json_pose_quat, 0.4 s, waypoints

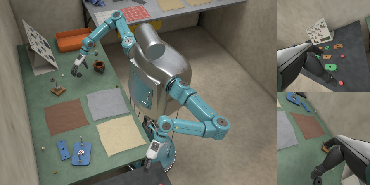R 312 -503 143, 0 0 -100, 99 17 0, 96, tips 15 -12 123, 21 106 124, 4 107 125. L 400 430 282, 0 0 -100, -88 -47 0, 96, tips 15 12 123, 21 -106 124, 4 -106 125. Base. Camera 883 910 1512, -43 -53 -73, -80 60 3
{"right": {"position": [0.312, -0.503, 0.143], "rotation": [0.002, 0.646, 0.763, -0.001], "gripper": 0.096, "thumb": [0.015, -0.012, 0.123], "index": [0.021, 0.106, 0.124], "middle": [0.004, 0.107, 0.125]}, "left": {"position": [0.400, 0.430, 0.282], "rotation": [0.000, -0.857, 0.516, -0.001], "gripper": 0.096, "thumb": [0.015, 0.012, 0.123], "index": [0.021, -0.106, 0.124], "middle": [0.004, -0.106, 0.125]}, "base": [0.000, 0.000, 0.000]}

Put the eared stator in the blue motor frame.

{"right": {"index": [0.021, 0.106, 0.125]}, "left": {"rotation": [0.001, -0.857, 0.516, -0.001]}, "base": [0.000, 0.000, -0.221]}
